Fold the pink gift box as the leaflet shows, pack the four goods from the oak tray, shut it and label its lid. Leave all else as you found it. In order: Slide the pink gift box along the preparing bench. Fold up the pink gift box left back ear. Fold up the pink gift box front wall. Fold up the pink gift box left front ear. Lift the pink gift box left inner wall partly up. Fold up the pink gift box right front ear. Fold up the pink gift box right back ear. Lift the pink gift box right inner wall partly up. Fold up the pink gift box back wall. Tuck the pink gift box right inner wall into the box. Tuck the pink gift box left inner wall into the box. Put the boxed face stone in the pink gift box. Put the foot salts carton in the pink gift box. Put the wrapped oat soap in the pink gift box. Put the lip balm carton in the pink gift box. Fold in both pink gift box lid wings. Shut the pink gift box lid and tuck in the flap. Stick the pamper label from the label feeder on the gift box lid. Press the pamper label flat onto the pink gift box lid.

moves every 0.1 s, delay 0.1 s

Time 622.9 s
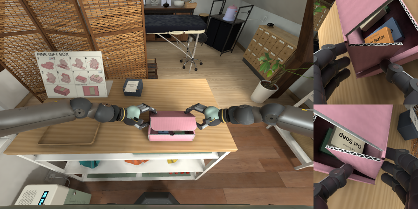C549 R544632342430561538473429564043t500471644i523532646m500531647r477531646e642559261 L492630341572561533468572438045t500531645i523467647m500468646r477468646e373570286 E500549

Rt500490502 L484487497499500500500t500509500i500503499m500495500r500495500
Rt500489502i500497500 L473472495497500500500t500511500i500498499m500492500r500492500
Rt500488502 L477461495488500500500t500510500i500491500m500489500r500489500
Rt500488502 L488458497479500500500t500509500i500487501m500490500r500490500
Rt500488502 L495457500475499501500t500505500i500489501
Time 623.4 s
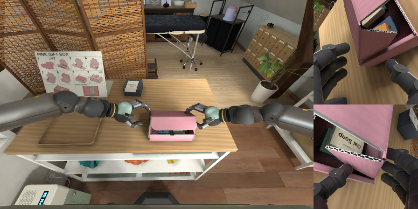C549 R545631343431561538473428564044t500470644i523532647m500531647r477531646e643559261 L484621340572563529468567433062t500541645i523466646m500461646r477462647e369564281 E500549

Rt500487502 L499459500474498501500t500503500m500497500e511474521
L504461498474498501500r500499500
Rt500486501 L510465496474499501500
L527480493477500501500
Rt500486501 L543495491480500500500
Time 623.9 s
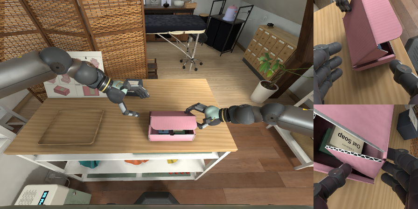C549 R545631343431561538473428564045t500469645i523532647m500531647r477531646e642559261 L484600338571571498470529409073t500546645i523456647m500455647r477455647e375552290 E500549

Rt500485501 L552506490482500500500
L556510489484500500500e541508534
L556512488486500500500e542510530
Rt500485501 L552512488488500500500e541513525
L532507493493500500500e526508514
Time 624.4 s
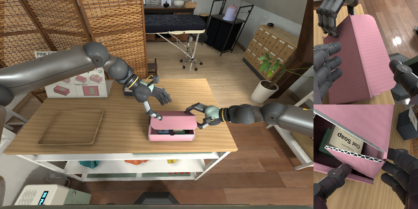C549 R544631343430561538473428564046t500468644i523531647m500531647r477531646e642559260 L510602332570567475469497405073t500546645i523456647m500455647r477455647e395554308 E500549

Rt500484501 L511501498
R503507499500500499500i500498499
hold
hold
Rt500484502
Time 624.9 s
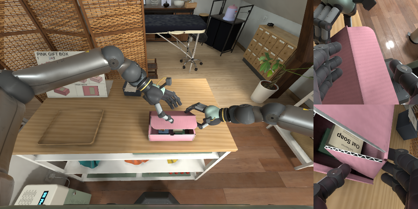C549 R545631343430560538473428564046t500468644i523531646m500531647r477531646e642559260 L518604330570565471469491405073t500546645i523456647m500455647r477455647e402556312 E500549

L501506500
Ri500499500 L502516501499499500500
R507500503500498498500 L502524501
R514488510501495497500 L502525502
R513485518503489494500e496489515 L502519502
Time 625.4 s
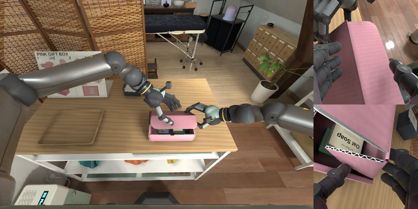C549 R545630343430561537472429564048t500465645i523532646m500531647r477531646e642559261 L519610330570565471470490405073t500546645i523456647m500455647r477455647e403560312 E500549

R503489526505482491500t500493499 L501509500
R494495530506477488500t500499499i500501500
R489498532506475488500t500507499
R488499532506475488500t500512499
R489499530506475487500t500512499 L499500498
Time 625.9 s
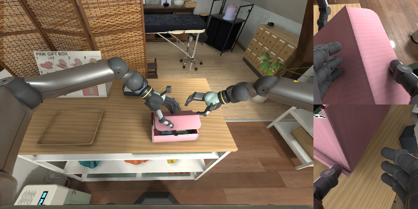C549 R546626356431570520443431544059t500455646i523531646m500531647r477531646e634553277 L519614331570565471470490405074t500547645i523456647m500455647r477454646e403562312 E500549

R488501528506477488500
R484506527506478489500e451483547 Lr500502500
R480518519504484491500
R477529508502493495500
R476536499
